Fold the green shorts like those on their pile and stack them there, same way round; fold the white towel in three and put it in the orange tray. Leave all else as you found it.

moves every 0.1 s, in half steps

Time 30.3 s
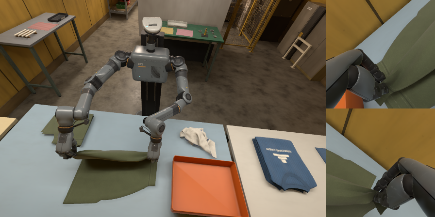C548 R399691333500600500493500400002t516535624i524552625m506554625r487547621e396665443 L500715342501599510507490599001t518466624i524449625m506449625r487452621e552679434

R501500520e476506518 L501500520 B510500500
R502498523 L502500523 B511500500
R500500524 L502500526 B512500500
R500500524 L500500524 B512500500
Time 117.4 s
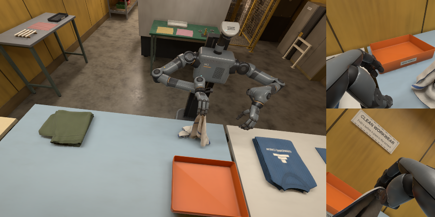C548 R574666393496572431495431428000t517543621i524556624m506556624r487550621e504673491 L641685393449586497506508600055t516489623i527417624m506417624r484418621e736666476

R501478498 L494518498501494527500
R501476498 L492518497501494527500
R499476497503500499500 L493518496499494526500
R498478499 L493516496499496526500
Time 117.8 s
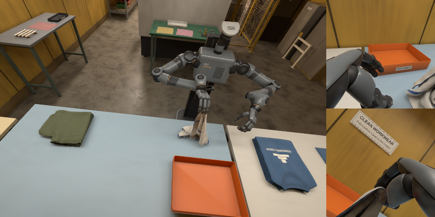C548 R574661392496573432495432427000t517543621i524556624m506556624r487550621e504670490 L639688392432574494500508600055t516489623i527417624m506417624r484418621e736674481

R498476499 L491518496500496529500
R498476499 L489520498500494529500
R499476497503500499500 L489520498499494526500
R499476497 L488520497499494526500
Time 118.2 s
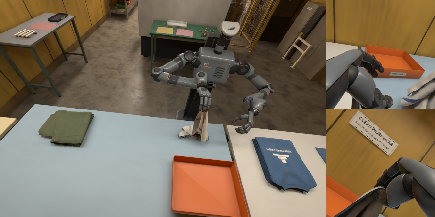C548 R574656392496574433495433426000t517543621i524556624m506556624r487550621e504667488 L637692392419558491495508600055t516489623i527417624m506417624r484418621e733685486

R501478498 L485522497501494527500
R500478500 L485522497501496527500
R498476499502500501500e500482493 L482522498501496527500
R499476497e496478495 L482522498498494528500
